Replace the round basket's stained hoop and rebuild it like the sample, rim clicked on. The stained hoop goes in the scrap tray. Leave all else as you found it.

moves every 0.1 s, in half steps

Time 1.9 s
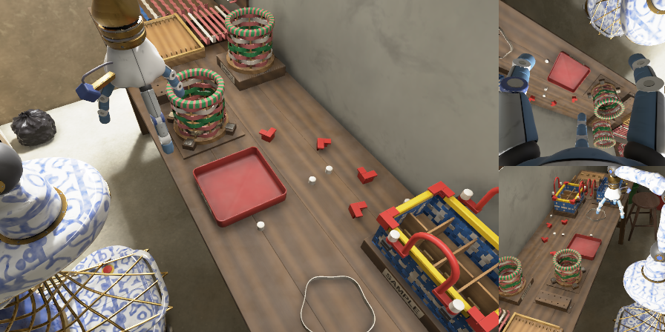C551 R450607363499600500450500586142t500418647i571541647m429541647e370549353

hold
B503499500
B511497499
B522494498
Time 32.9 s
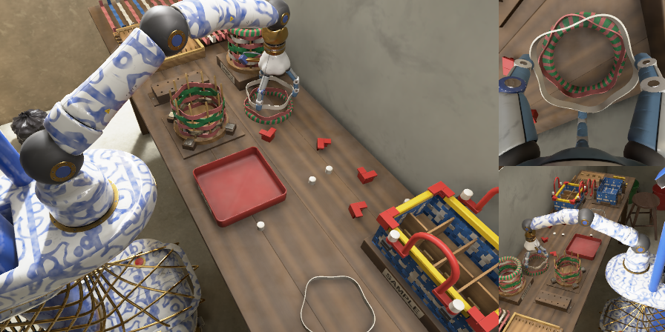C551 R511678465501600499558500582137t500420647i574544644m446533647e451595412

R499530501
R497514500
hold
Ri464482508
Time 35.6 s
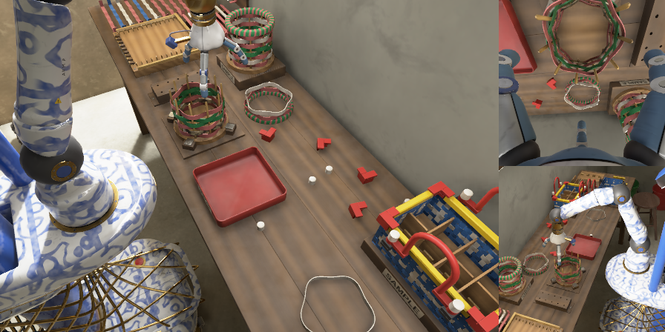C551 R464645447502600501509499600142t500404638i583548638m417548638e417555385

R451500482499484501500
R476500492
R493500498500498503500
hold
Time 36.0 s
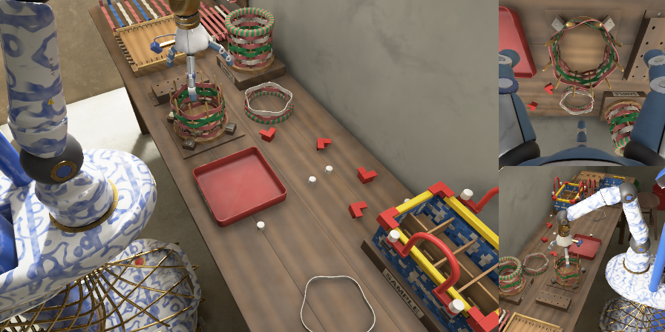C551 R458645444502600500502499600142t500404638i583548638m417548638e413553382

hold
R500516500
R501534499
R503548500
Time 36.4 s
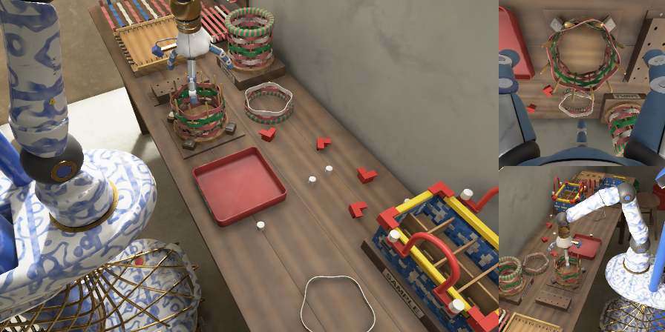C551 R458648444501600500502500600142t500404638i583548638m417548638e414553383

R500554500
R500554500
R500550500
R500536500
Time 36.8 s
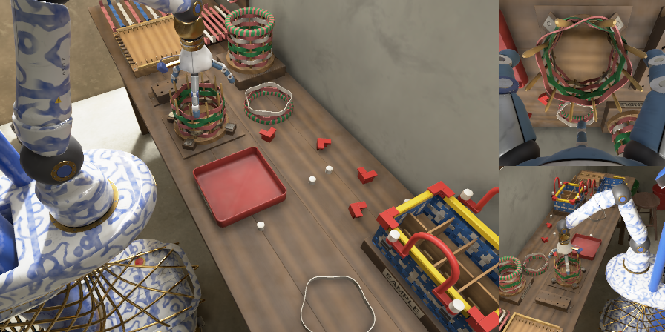C551 R458661445501600500502500600142t500404638i583548638m417548638e418555387

R499524499
R500512500
hold
hold
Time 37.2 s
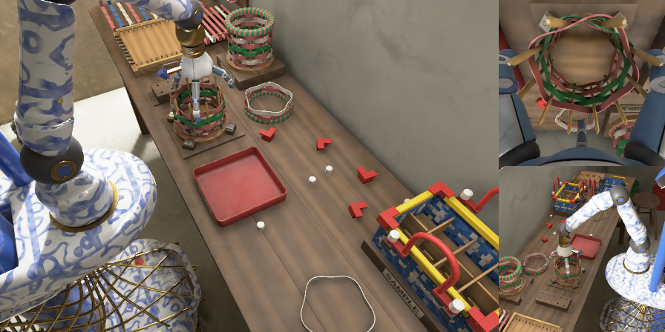C551 R458664444501600500502500600142t500404638i583548638m417548638e419556388

Rt500502502i496498503m502499502
Rt500507505i492495506m507496505
Rt500511508i489493508m510494508
Rt500512507i489494506m510494507
Rt500511505i489494504m510495505
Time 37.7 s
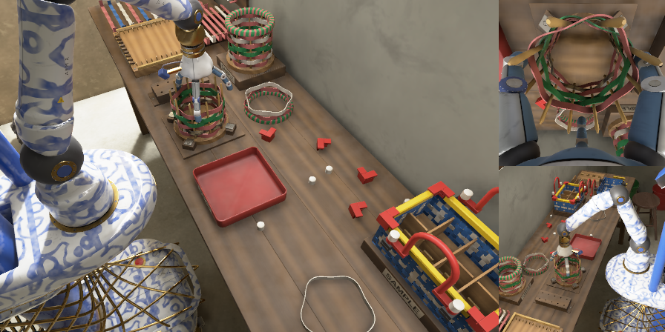C551 R458664444501600500502500600142t500414645i575543644m425543644e419556388

Rt500507502i500501500m511494503
Rt500496497m509495501
Ri503501498m510494500
Rt500495498i501500499m510494500
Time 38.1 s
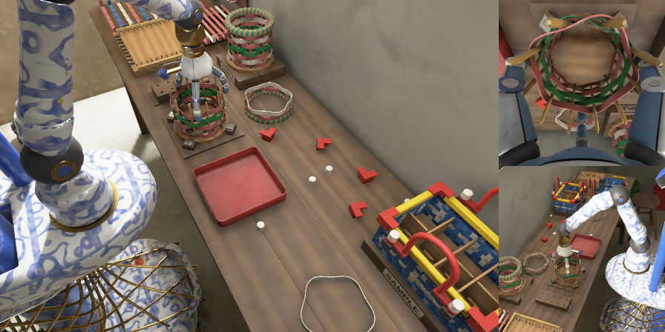C551 R458664444501600500502500600142t500413643i576544644m437537647e419556388

Rm510494500
Ri502501499m510494500
Rt500503501m501500500
Rt500521507i485491506m516491501
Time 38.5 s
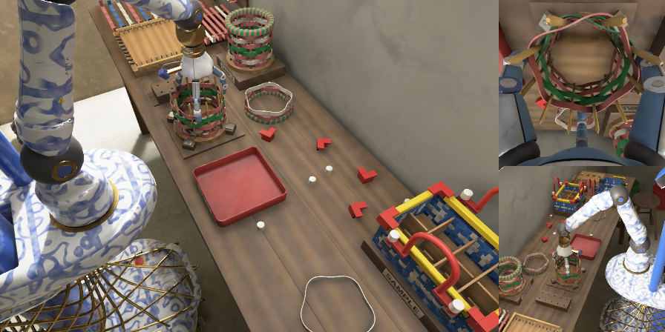C551 R458664445501600500502500600142t500411643i577545642m444532646e419556388

Rt500535509i467481509m532482498
Rt500543507i453473507m545474491
Rt500539505i454473506m545474490
R499500501501500501500i454472506
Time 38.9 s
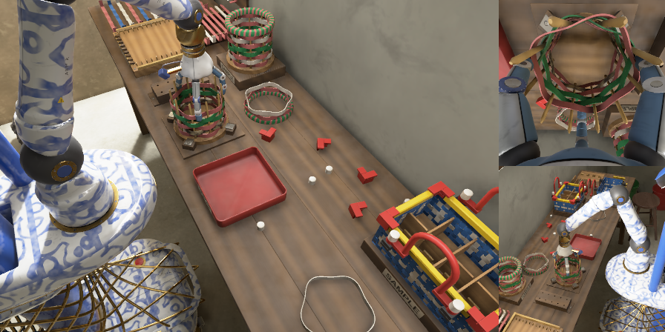C551 R458664444501600500501500600136t500421647i573544644m446531647e419556388

Rm545475490
Rm546475490
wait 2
R501496501
R504492502503500500500
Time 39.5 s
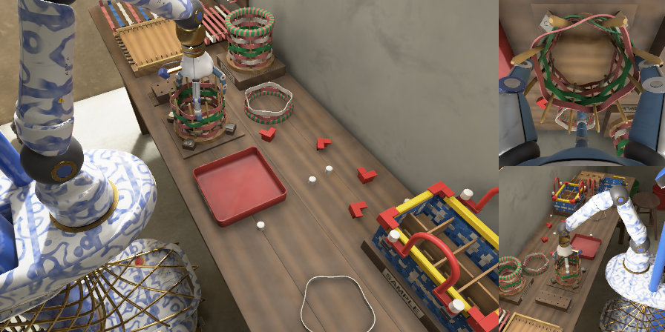C551 R458664444501600500502500600136t500421647i573544644m446531647e419556388

R504486502t500536504m547476490
R503480500
R500486500501500499500
hold
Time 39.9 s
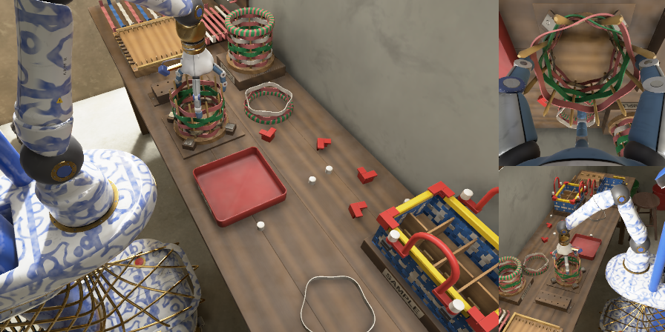C551 R458662444501600500502500600136t500421647i574544643m446531647e418556387

hold
hold
Rm546477490
hold
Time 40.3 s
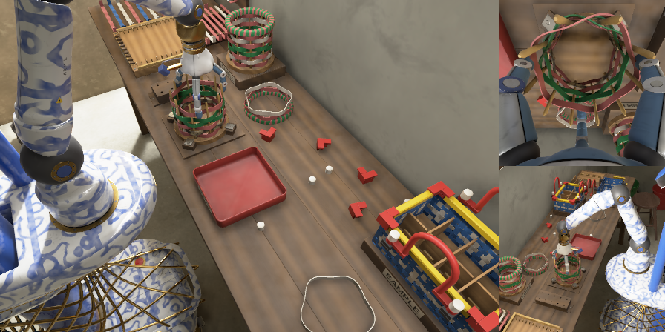C551 R458661444501600500502500600136t500421647i574544643m446531647e418556387

hold
hold
Rm547478490
hold
R501496499
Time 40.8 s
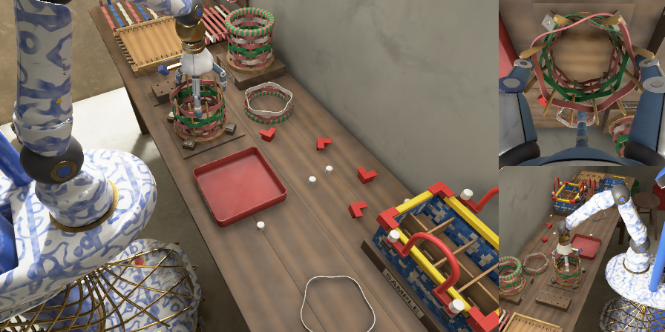C551 R458661444501600501502499600136t500421647i574544643m447532647e418555387

R501490499501500499500
R501482499503500497500
R500478497t500535505i452473507
R500478500
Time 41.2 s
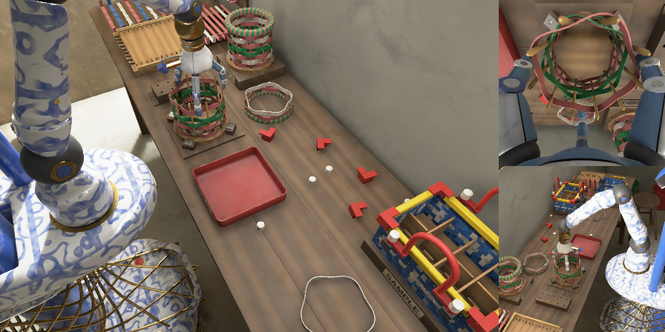C551 R459659444501600501502499600136t500421647i575544643m447532647e417555385

R500484500
R500492500
hold
hold
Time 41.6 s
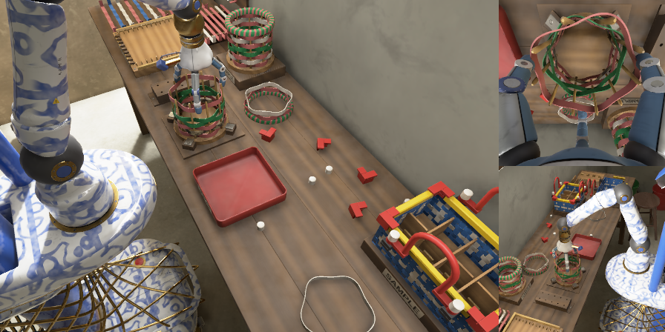C551 R459657444502600501502499600136t500421647i575544643m447532647e416554385

R500496500496500501500
R500490500491500502500t500534505i451473507m547478490
R500484500
R500478500
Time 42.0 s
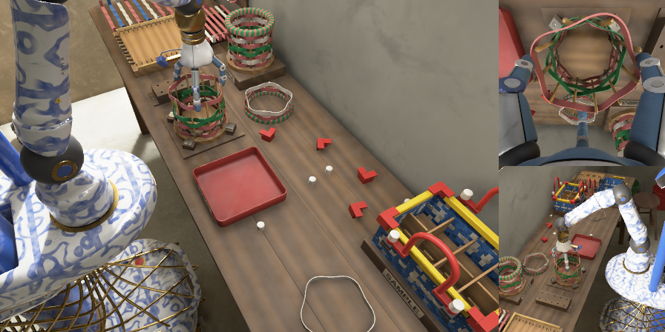C551 R459656444500600497502503600136t500421647i575544643m447532647e417555386

R500472500t500533504i450473506
R499468499
R499470499
R500470500
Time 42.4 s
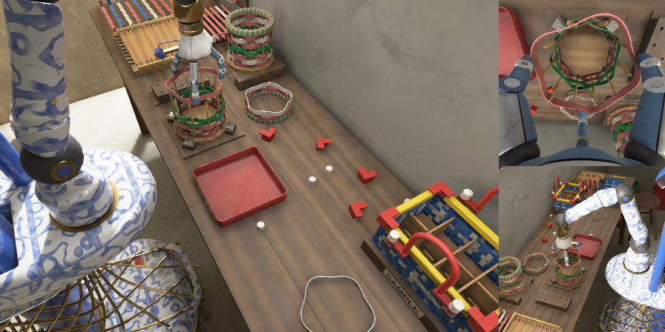C551 R458649444501600498502502600136t500422647i574545643m447533647e415554384

R500480500
hold
hold
Rt500532504i449473506m548478489
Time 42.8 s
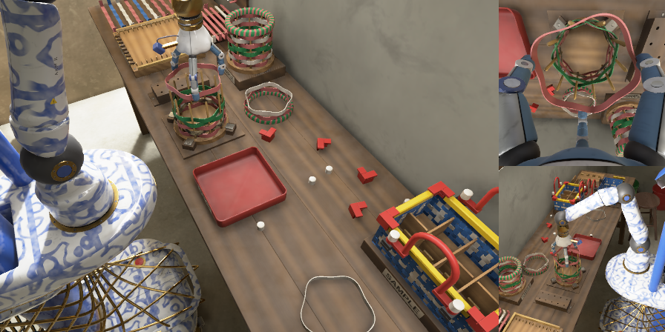C551 R459647444501600498502502600136t500422647i574545643m447533647e414553383

hold
hold
R519500507t500529505i451475507m544480492
R542500516t500525505i456477508m540483494
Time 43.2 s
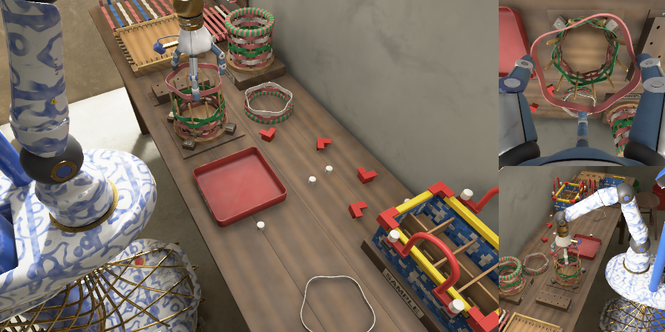C551 R460647445501600498502502600136t500422647i574545643m447533647e415554384

R565500527501498499500t500522504i459479508m538485495
R583500535t500520504i462481508m535486496e547530544
R591500539t500518504i463482508m534487497
R593502540501498499500t500517504i464482508m533488497
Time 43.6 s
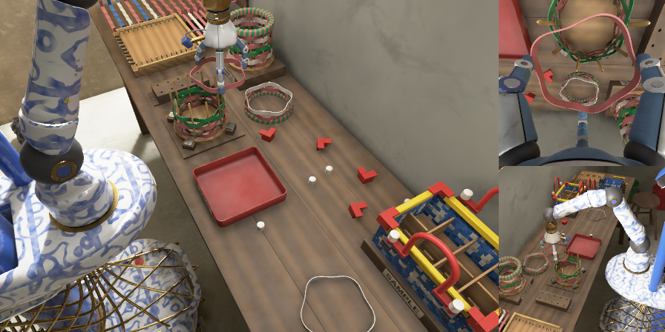C551 R475647451501600498501502600136t500421647i574545643m447533647e426561393

R594500539503498497500t500516504i465483509m532488498
R596502540i466483509m532489498
R593508540503500497500t500515504m531489498
R590518540
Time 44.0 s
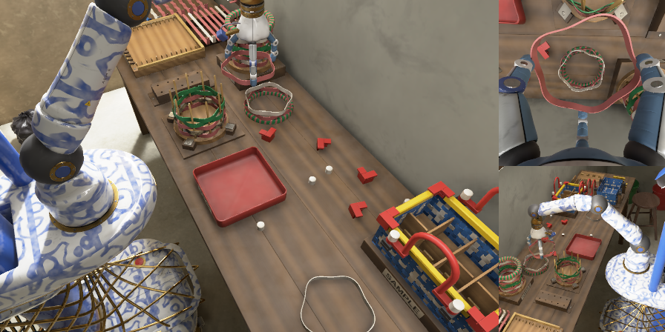C551 R495647460501600499500501600137t500421647i574545643m446533647e441575403

R575544532503500497500
R558572523
R533588513
R514594506
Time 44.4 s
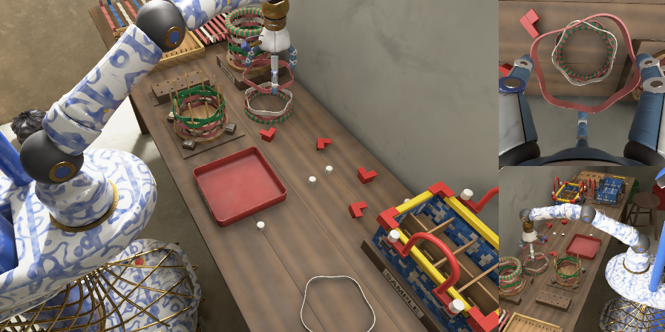C551 R510662466501600500500500600137t500420647i574545643m446533647e451591410

R503584503
R500566500
R500544500
R500528500
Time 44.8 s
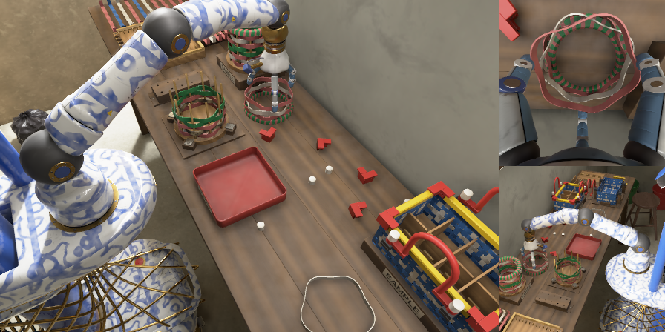C551 R511677466502600500500500600137t500420647i574545643m446533647e452595411

hold
R500502500t500514503i466484508m530490498
hold
hold
R500500500501498499500t500511503i474488508m522491500
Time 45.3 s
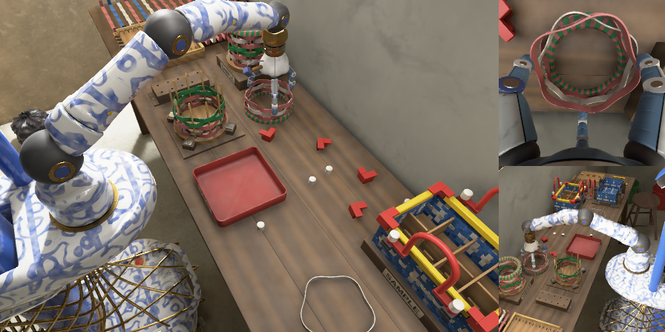C551 R511679467502600500500500600137t500420646i574545643m446533647e453596411

Rt500503502i492496504m508497501
Rt500499500i501500500m500501500
R500498500t500499500i501501499m499501500
R500486500t500499500i501501499m499501500
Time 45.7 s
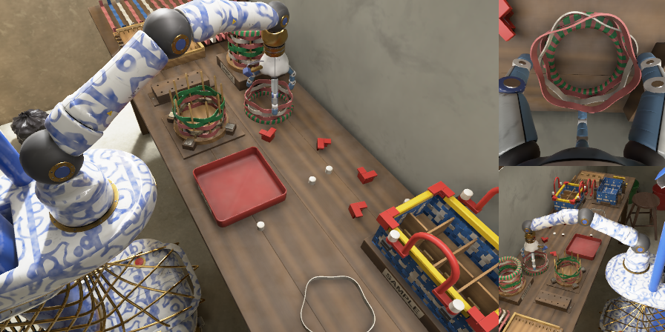C551 R511678466502600501499499600142t500418646i577546642m444534647e453595411

R500468500t500498500i501501498m498501500
R500444500t500495498i505502496m494504500
R497424500t500491495i512505491m483509498
R496410498500502500500t500487492i516507489m475513491
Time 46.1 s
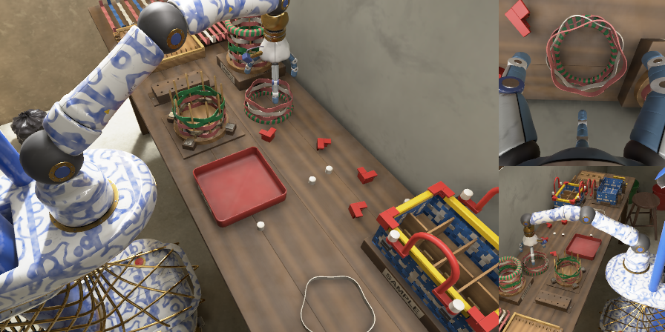C551 R511664466503600501499499600142t500412643i583549637m434540647e451591410

R489404494499504501500t500490493i512505492
R468412486499512501500i505502497m488506492
R446428476500520500500i499499501
R427454466500526500500i497498502
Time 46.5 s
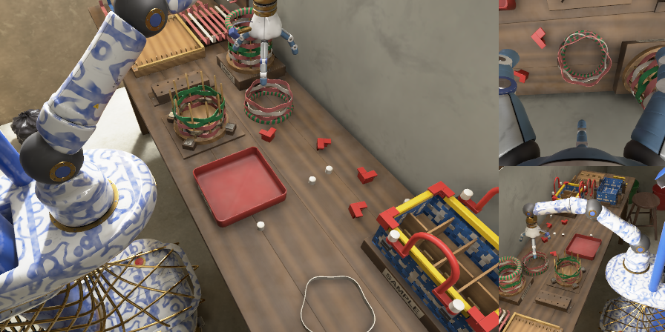C551 R502647463503600501511499599142t500403637i591552632m418548638e444580406

R414480462500530503500t500501500i496497502
R407494460500532503500i495497503
R406498458499532501500i496498503
R406500458499532501500i496498503
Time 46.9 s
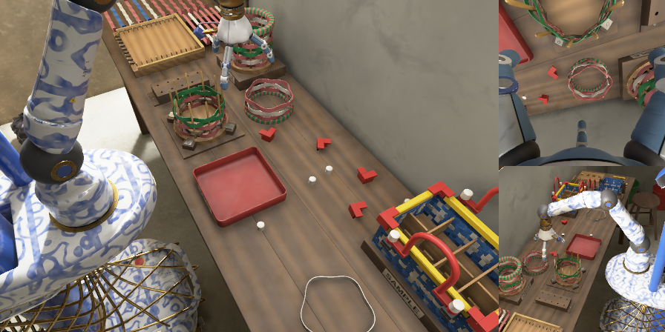C551 R482645454503600500535499594142t500404638i586549635m417548638e429563396

R406500458500532503500
R409500458500532503500i498499502
R414500462497530503500
R431500471497524503500
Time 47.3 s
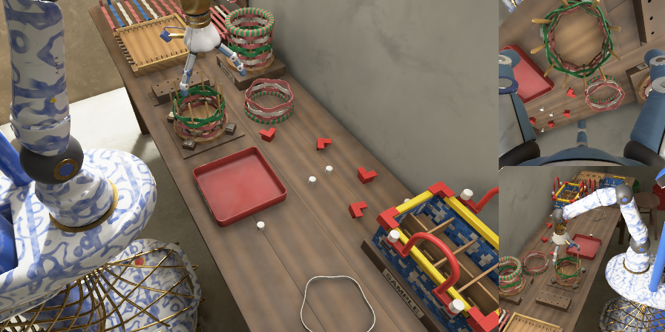C551 R462645445503600499555499583142t500404638i584548637m417548638e415554386

R453500481500516503500
R478502490500508503500
hold
hold
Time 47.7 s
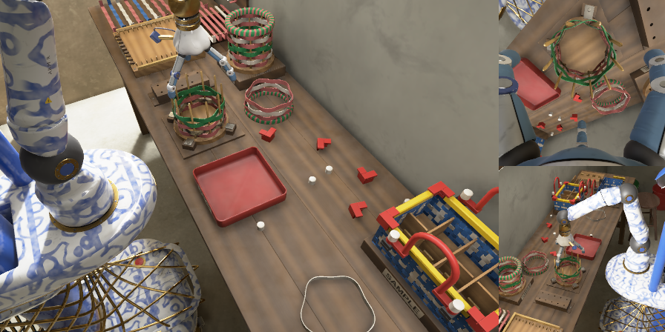C551 R458646443501600499560500580142t500404638i583548638m417548638e411552383

hold
R507500496t500501501i497498502m501499501
R513500494t500506505i492496506m506496505
R516500491t500510507i489494508m509495507
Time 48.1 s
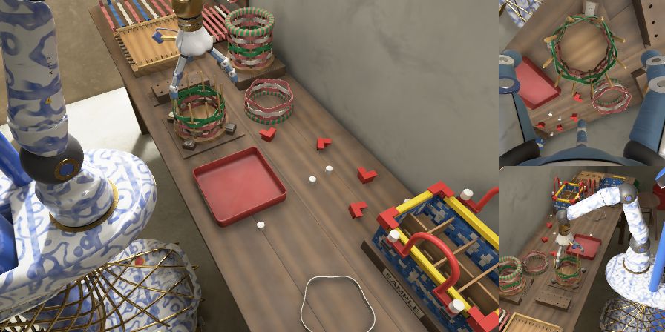C551 R460646442501600499560500580142t500407640i580546641m420546640e412553383

R516502491t500511507i490494507m509495507
R516502491t500511505i489494504m510495505
R516500491t500508503i489494502m510494503
R515500492t500506502i491495501m510494502
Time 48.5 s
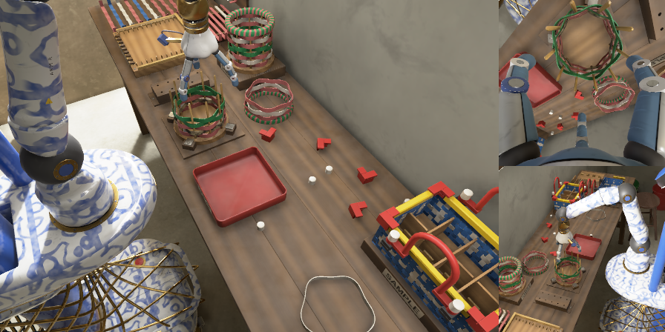C551 R463646440501600499560500580140t500420647i566538647m432539646e413553383

R515502492t500505500i490494500m510494500
R516502491500500503500t500505500i490494500m510494500
R515502489t500507500i490494500m510494500
R516502491t500510500i490494500m510494500
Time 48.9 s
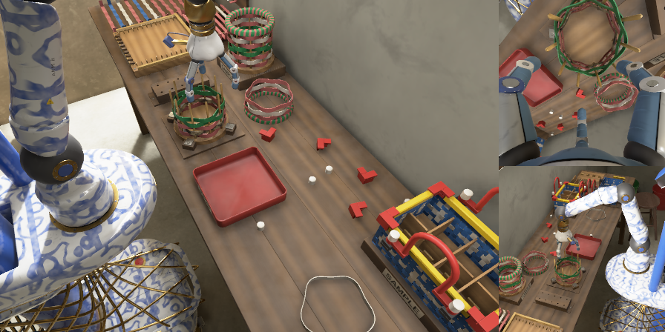C551 R466646438500600499560501580121t500426647i556532647m443533647e414553383

R515502492t500510500i490494500m510494500
R515502492t500509499i490494500m510494500
R516500491t500508500i490494500m510494500
R516500491t500508500i490494500m510494500
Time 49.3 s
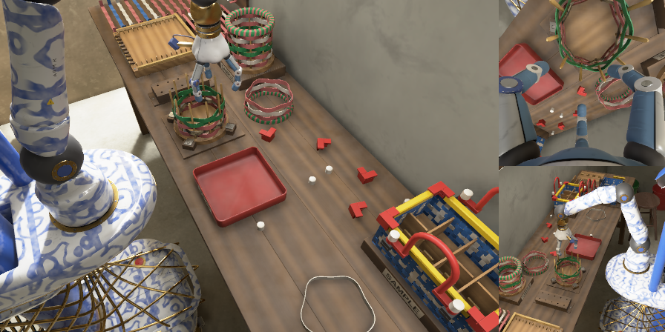C551 R470647436500600499560501580092t500439647i543525647m456526647e416554383

R513502491t500509500i490494500m510494500
Rt500510500i490494500m510494500
R501500499t500510500i490494500m510494500
Rt500509500i490494500m510494500
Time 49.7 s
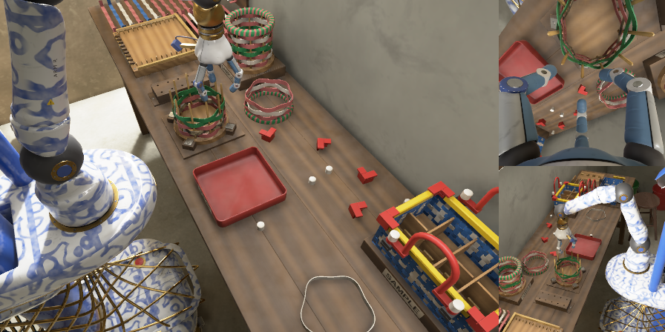C551 R471647435500600499560501580067t500451647i532518647m467519647e416554383

Rt500511500i489494500m511494500
Rt500512500i489494500m511494500
Rt500512500i489494500m511494500
Rt500512500i489494500m511494500
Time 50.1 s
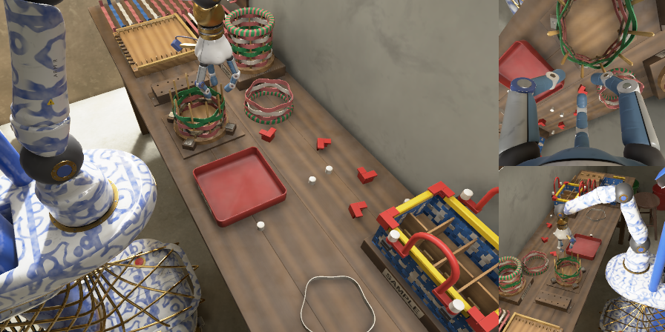C551 R471647435500600499560501580039t500464647i520511647m479512647e416554383

Rt500513500i495497500m510494500
Rt500513500i495497500m505497500
Rt500513500m504498500
Rt500507499i496497498m504498498
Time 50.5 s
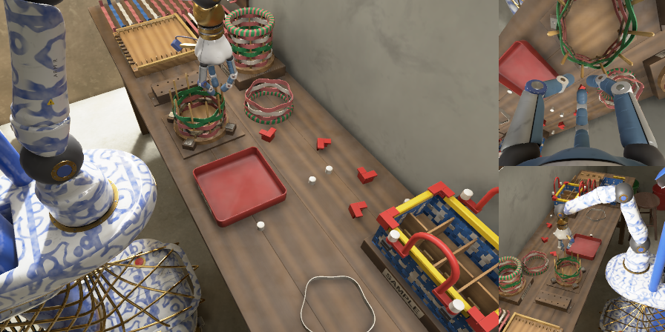C551 R471647435500600499560501580019t500480647i514508647m486508647e416554383

Rt500511495i484491491m516491491
Rt500502500i499499500m501499500
Rt500504499i496498499m504498499
Rt500511495i488494492m512494492
